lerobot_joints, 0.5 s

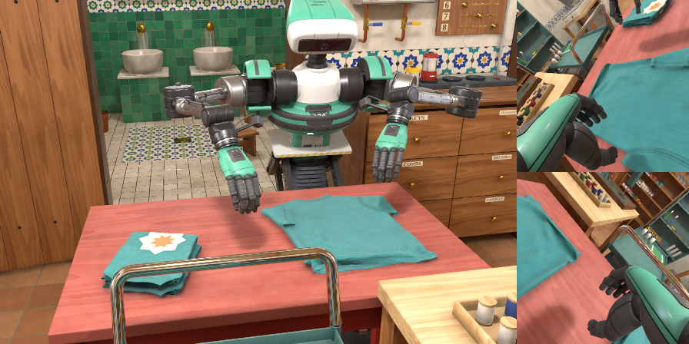R joints 104 59 -86 82 90 -59 1, 649 -301 132, 0 1 -100, 92 38 0, 53, tips 15 13 125, 21 81 126, 4 81 126, -13 82 122, -28 84 110. L joints 93 52 -72 116 72 -69 29, 521 88 135, 0 0 -100, -82 58 0, 50, tips 15 -14 124, 21 -79 125, 4 -80 125, -13 -80 122, -28 -82 109. Torso joints 175. Base. Camera 1764 -394 644, -93 11 -36, 12 99 -1
{"right_j1.pos": 104.3, "right_j2.pos": 59.2, "right_j3.pos": -86.0, "right_j4.pos": 82.3, "right_j5.pos": 90.0, "right_j6.pos": -58.5, "right_j7.pos": 0.9, "right_grip.pos": 55, "right_thumb_x.pos": 15.0, "right_thumb_y.pos": 13.4, "right_thumb_z.pos": 124.7, "right_index_x.pos": 20.9, "right_index_y.pos": 81.0, "right_index_z.pos": 125.5, "right_middle_x.pos": 3.8, "right_middle_y.pos": 80.8, "right_middle_z.pos": 125.5, "right_ring_x.pos": -12.9, "right_ring_y.pos": 82.1, "right_ring_z.pos": 121.7, "right_little_x.pos": -27.7, "right_little_y.pos": 83.5, "right_little_z.pos": 109.5, "left_j1.pos": 92.6, "left_j2.pos": 51.8, "left_j3.pos": -71.6, "left_j4.pos": 116.0, "left_j5.pos": 71.7, "left_j6.pos": -69.5, "left_j7.pos": 29.2, "left_grip.pos": 52, "left_thumb_x.pos": 15.2, "left_thumb_y.pos": -14.4, "left_thumb_z.pos": 124.2, "left_index_x.pos": 21.4, "left_index_y.pos": -79.5, "left_index_z.pos": 125.4, "left_middle_x.pos": 4.2, "left_middle_y.pos": -79.8, "left_middle_z.pos": 125.4, "left_ring_x.pos": -12.5, "left_ring_y.pos": -80.2, "left_ring_z.pos": 121.9, "left_little_x.pos": -27.8, "left_little_y.pos": -82.0, "left_little_z.pos": 109.5, "t1.pos": 174.9, "forward.pos": 0.0, "left.pos": 0.0, "turn_left.pos": 0.0}

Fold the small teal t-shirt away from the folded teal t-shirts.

{"right_j1.pos": 104.0, "right_j2.pos": 50.2, "right_j3.pos": -87.2, "right_j4.pos": 75.0, "right_j5.pos": 84.9, "right_j6.pos": -57.0, "right_j7.pos": 8.5, "right_grip.pos": 55, "right_thumb_x.pos": 15.0, "right_thumb_y.pos": 12.4, "right_thumb_z.pos": 124.7, "right_index_x.pos": 21.1, "right_index_y.pos": 80.6, "right_index_z.pos": 125.5, "right_middle_x.pos": 3.8, "right_middle_y.pos": 81.0, "right_middle_z.pos": 125.7, "right_ring_x.pos": -12.9, "right_ring_y.pos": 81.5, "right_ring_z.pos": 121.7, "right_little_x.pos": -27.7, "right_little_y.pos": 82.7, "right_little_z.pos": 109.5, "left_j1.pos": 93.8, "left_j2.pos": 40.6, "left_j3.pos": -74.2, "left_j4.pos": 113.2, "left_j5.pos": 71.0, "left_j6.pos": -69.1, "left_j7.pos": 28.3, "left_grip.pos": 45, "left_thumb_x.pos": 15.1, "left_thumb_y.pos": -18.0, "left_thumb_z.pos": 124.5, "left_index_x.pos": 21.4, "left_index_y.pos": -77.0, "left_index_z.pos": 125.4, "left_middle_x.pos": 4.2, "left_middle_y.pos": -78.5, "left_middle_z.pos": 125.4, "left_ring_x.pos": -12.5, "left_ring_y.pos": -77.6, "left_ring_z.pos": 121.9, "left_little_x.pos": -27.8, "left_little_y.pos": -79.7, "left_little_z.pos": 109.4, "t1.pos": 174.6, "forward.pos": 0.2, "left.pos": 0.0, "turn_left.pos": 0.0}
